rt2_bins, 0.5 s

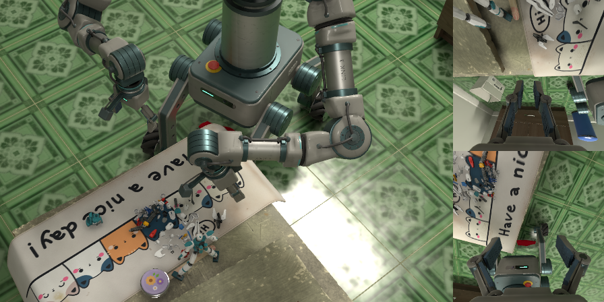R 446 -71 188, 0 0 -100, 0 -100 0, 96. L 467 245 155, -25 28 -93, -56 -83 -10, 19. Camera 1209 637 1554, -49 -28 -83, -54 84 3

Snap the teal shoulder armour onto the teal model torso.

0 128 128 128 128 128 128 0 157 47 89 144 169 63 204
